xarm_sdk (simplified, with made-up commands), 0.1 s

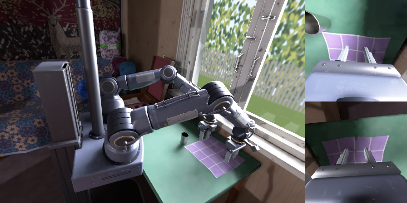R 623 -246 58, 0 0 -100, -99 -17 0, 48. L 592 -63 57, 0 0 -100, 99 17 0, 48. Base. Camera -11 -650 669, 33 83 -45, 94 -34 6
right.set_servo_cartesian([622.7, -246.1, 57.5, 179.8, 0.1, -80.2])
right.set_gripper_position(370)
left.set_servo_cartesian([591.6, -63.0, 57.5, 180.0, -0.3, 99.6])
left.set_gripper_position(369)
base.move(0.0, 0.0, 0.0)

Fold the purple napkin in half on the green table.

right.set_servo_cartesian([628.7, -246.7, 38.7, 180.0, 0.0, -80.2])
left.set_servo_cartesian([597.5, -63.0, 38.0, 179.8, -0.2, 99.6])
